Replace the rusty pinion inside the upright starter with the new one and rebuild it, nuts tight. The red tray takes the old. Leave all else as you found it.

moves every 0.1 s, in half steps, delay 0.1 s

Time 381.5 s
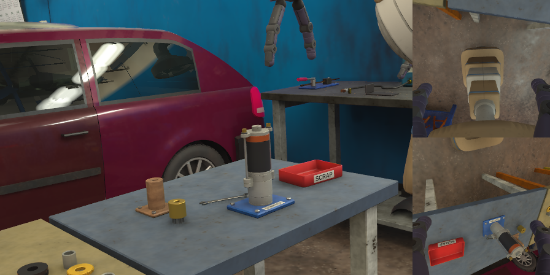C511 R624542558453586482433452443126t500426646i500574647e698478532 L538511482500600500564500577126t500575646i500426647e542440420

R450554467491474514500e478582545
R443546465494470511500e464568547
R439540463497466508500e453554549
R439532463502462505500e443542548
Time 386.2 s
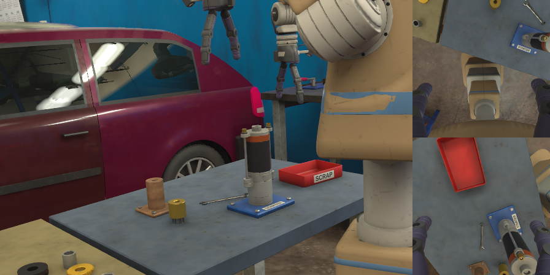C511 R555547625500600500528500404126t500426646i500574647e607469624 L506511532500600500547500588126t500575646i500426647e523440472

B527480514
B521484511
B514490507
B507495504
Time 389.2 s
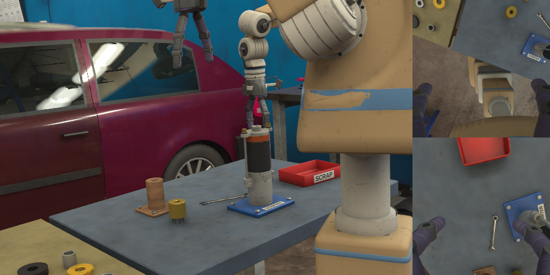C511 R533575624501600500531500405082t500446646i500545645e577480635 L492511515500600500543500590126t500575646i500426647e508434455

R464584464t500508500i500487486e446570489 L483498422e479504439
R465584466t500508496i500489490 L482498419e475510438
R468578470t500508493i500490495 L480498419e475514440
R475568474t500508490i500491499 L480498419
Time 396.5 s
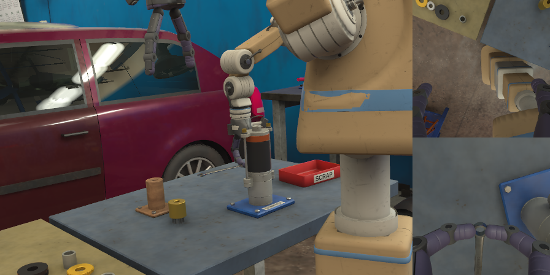C511 R522590611500600501537501407010t500485629i500512630e564494630 L484510482500600500543500590126t500575646i500426647e504437428

R501396498e513436500
R501398498e511430493
R503396499498498499500e515422488
R510398501500494500500e522420487
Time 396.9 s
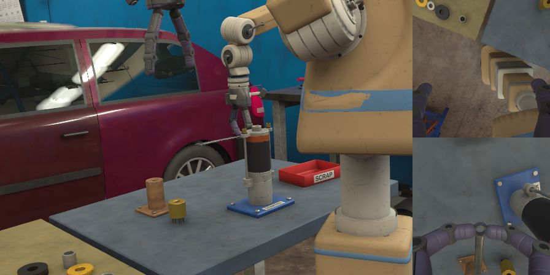C511 R522565611500600500538500407010t500485629i500512630e568478630 L484510482500600500543500590126t500575646i500426647e504437428

R524404504500490500500e532434492
R548426513501478498500e552446502
R572448524501468498500e573458511
R585468528498462499500e582480521
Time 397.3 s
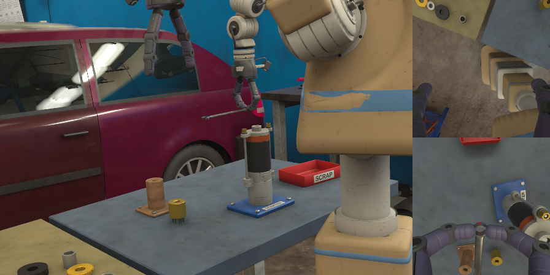C511 R533551615499600501554501416010t500485629i500512630e580466630 L484510482500600500543500590126t500575646i500426647e504437428

R590484528498462499500
R592494528501460498500
R587498529501462498500
R578504526501466498500
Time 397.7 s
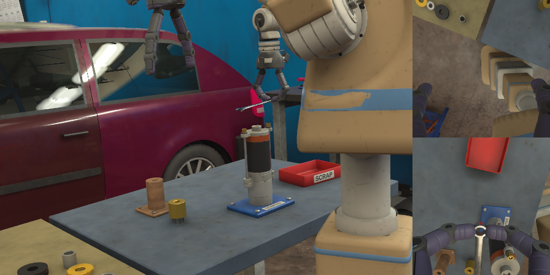C511 R550550621499600500573500432010t500485629i500512630e600468636 L484510482500600500543500590126t500575646i500426647e503437428

R567514520501472498500
R543528511501482498500
R520538503501492498500
R506536500
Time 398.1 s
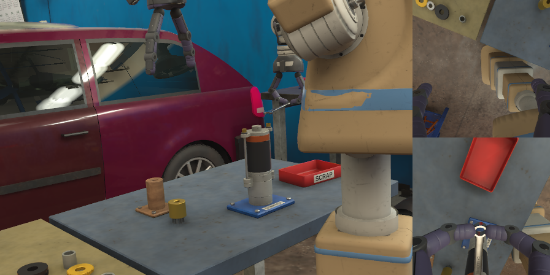C511 R559556624500600500582500443010t500485629i500512630e608476638 L484510482500600500543500590126t500575646i500426647e503437428

R501526498
R501512496
hold
hold
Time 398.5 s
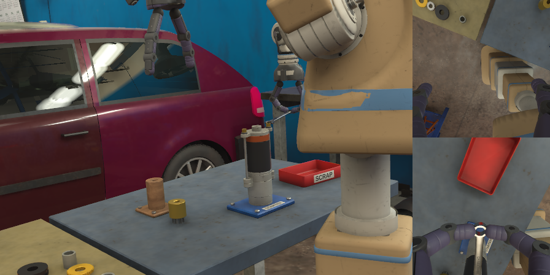C511 R560560624500600500582500443010t500485629i500512630e608477639 L484510482500600500543500590126t500575646i500426647e503437428

hold
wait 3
R499496496
hold
hold
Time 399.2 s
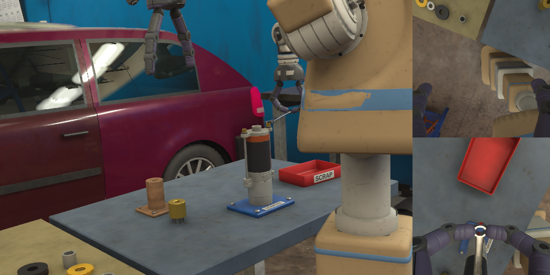C511 R559560624500600500582500443010t500485629i500512630e607477639 L484510482500600500543500590126t500575646i500426647e503437428

hold
R501496496499498502500
R498494493
R497494490500498500500
R498496489
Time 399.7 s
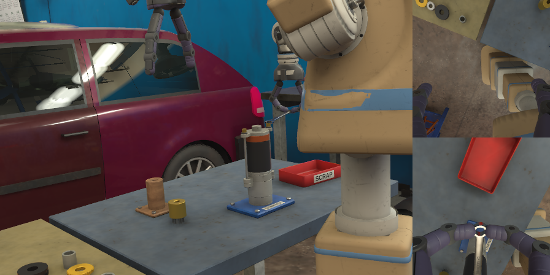C511 R559560623500600500583500444010t500485629i500512630e607477639 L484510482500600500543500590126t500575646i500426647e503437428

R499498491500498500500
R501498492
R501498492
R499498491
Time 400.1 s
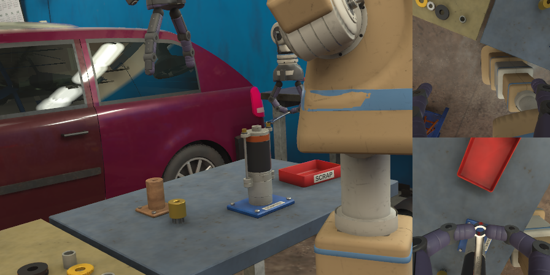C511 R559560622500600500583500445010t500485629i500512630e606477639 L484510482500600500543500590126t500575646i500426647e503437428

hold
R498496493
R499498491
R499498491e494492498
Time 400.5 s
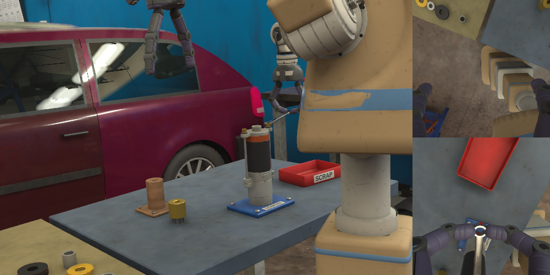C511 R558561621500600500583500445010t500485629i500512630e605476639 L484510482500600500543500590126t500575646i500426647e503437428

R501498492e495490496
R501496492
R500496494
hold
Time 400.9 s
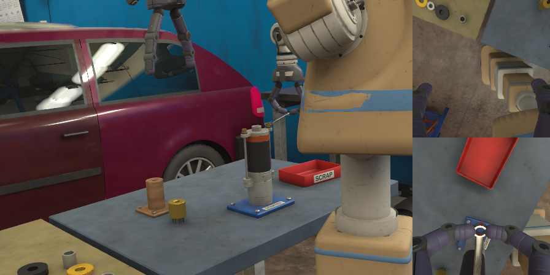C511 R558561620500600500583500445010t500485629i500512630e605475638 L484510482500600500543500590126t500575646i500426647e503437428

hold
R493498502500492500500
R484498509500484500500
R473496511500474500500
R466496513502466501500
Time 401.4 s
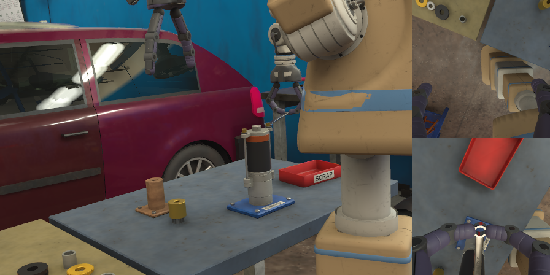C511 R554561622501600500589499454010t500485629i500512630e602474638 L484510482500600500543500590126t500575646i500426647e503437428

R461496514501462503500
R460496511499462502500
R459496507500464500500
R460496505502464501500
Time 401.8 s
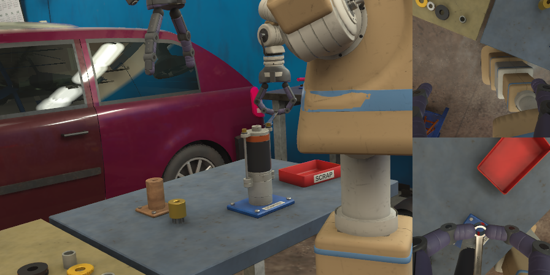C511 R546561625501600500598499481010t500485629i500512630e594472637 L484510482500600500543500590126t500575646i500426647e503437428

R459496502501462503500
R460496499501464503500
R467496497499470502500
R479496495500480500500
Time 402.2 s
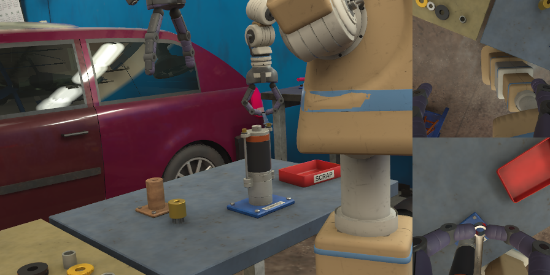C511 R538561626500600500600500504010t500485629i500512630e587471635 L484510482500600500543500590126t500575646i500426647e504437428

R489496496500488500500
hold
hold
hold
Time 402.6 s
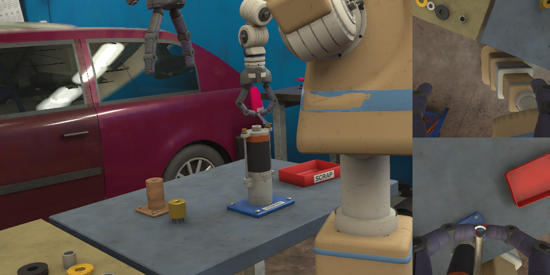C511 R535561625500600500599500512010t500485629i500512630e585471634 L484510482500600500543500590126t500575646i500426647e504437428

R508496496502506501500
R513496498502510501500
R512496502500510500500
R507496505
